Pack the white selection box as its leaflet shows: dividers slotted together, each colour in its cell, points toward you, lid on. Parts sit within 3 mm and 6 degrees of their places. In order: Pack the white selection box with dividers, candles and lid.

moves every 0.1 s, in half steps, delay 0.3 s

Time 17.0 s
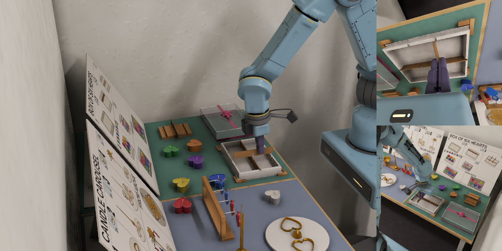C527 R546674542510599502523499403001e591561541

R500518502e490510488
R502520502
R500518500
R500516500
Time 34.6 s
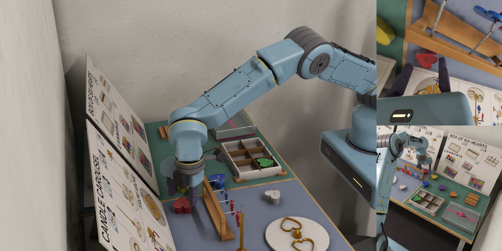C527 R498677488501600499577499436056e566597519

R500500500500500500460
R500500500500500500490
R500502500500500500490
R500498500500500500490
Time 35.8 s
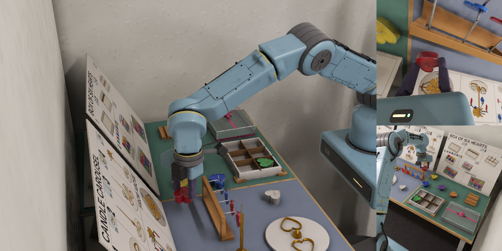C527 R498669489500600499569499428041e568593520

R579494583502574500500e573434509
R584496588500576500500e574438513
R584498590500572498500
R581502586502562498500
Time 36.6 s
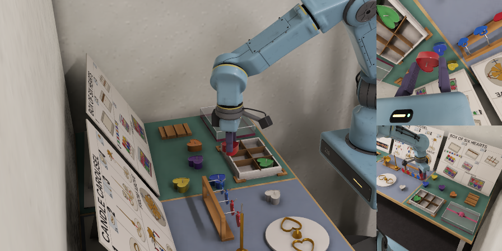C527 R525657518500600499471499404041e595566526

R503552506
R500540502
R500522500
hold
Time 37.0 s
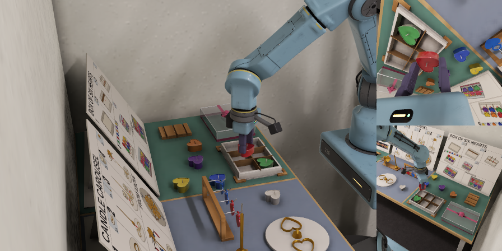C527 R533666526500600499456499410041e596565527

hold
hold
hold
R500506500500498500500
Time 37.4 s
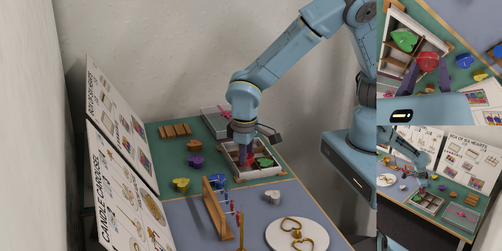C527 R533672526500600499456499410041e593568525

R500514500500496500500
R500522500
R500524500
R502522500
R502516500500500500510
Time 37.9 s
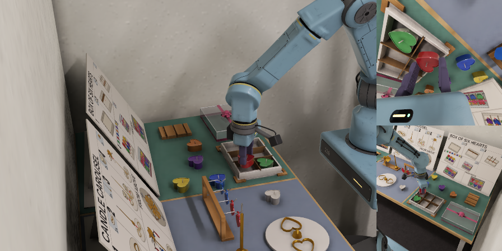C527 R533674526500600499457499410041e593568525

R500508500500500500508
hold
hold
hold
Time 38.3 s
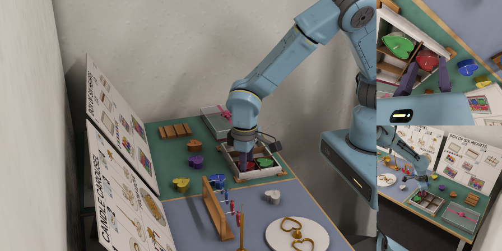C527 R533678526500600499457499410048e590570524

hold
R500490498
R497478496500496500500
R488466488500484500500
R473460477500468500507e505494503
R453472458500458500500
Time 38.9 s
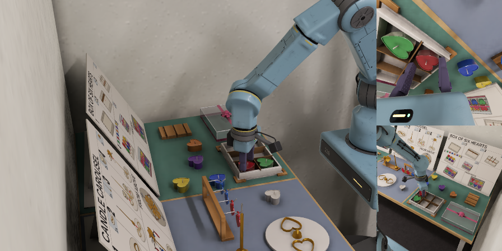C527 R533678526500600499457499410049e590570524

R437490445500454500500
R437508447500456498500
R451518458500466500500
R469524473500482500500
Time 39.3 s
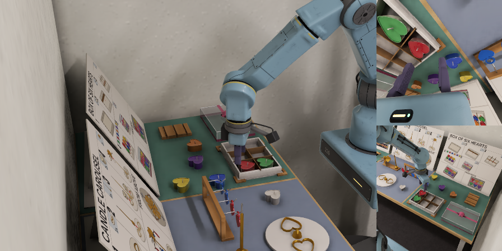C527 R528670521500600499477499403056e591570525

R486522488500494500500
R497514496
hold
R500502500
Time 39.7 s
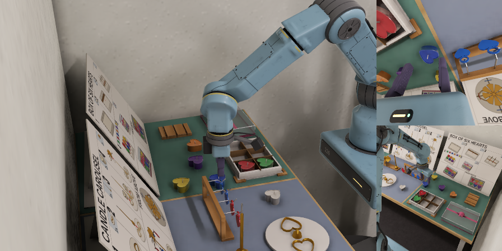C527 R517673512501600499502499400056e582577522

hold
hold
R500512502500502500500
R500522502500504500500
R498524502
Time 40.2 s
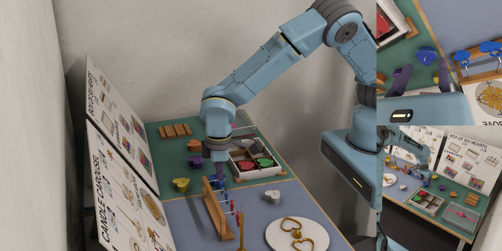C527 R516675511501600499502499400056e581578522

R499518504500502500460
R501510504500500500460
R500504500500500500460
R500500498500500500460
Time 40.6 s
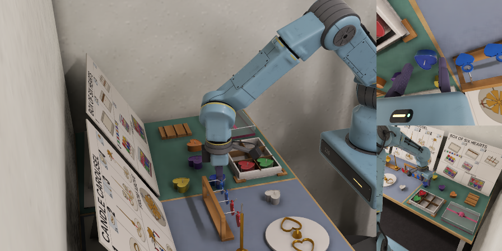C527 R516678512501600499500499400056e580580521

R500500500500500500490
R500500500500500500490
R500498500500500500490
R500486500
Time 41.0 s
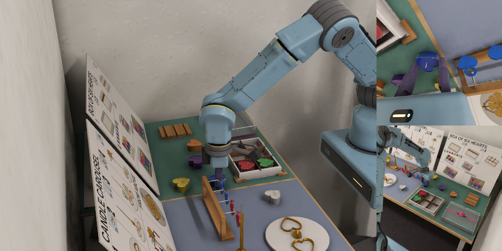C527 R516680512501600499500499400041e579580521

R500472502500502500500
R508452509500510500500
R520440521500520500500
R546450550500530500500
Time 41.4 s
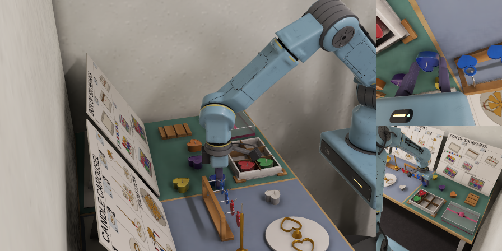C527 R516679512501600499500499400041e580580521

R567474577500536500500e554448526
R578488591500538500500
R580496591502536500500
R575508584502530500500
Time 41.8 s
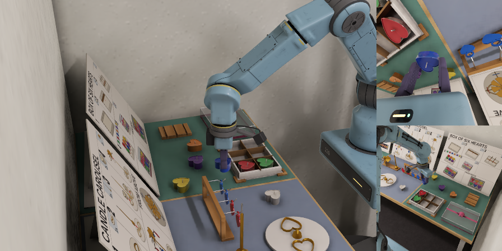C527 R521668518501600499486499401041e587572525

R562518568500522500500
R539524544500512498500
R518524521
R505516507502502500500
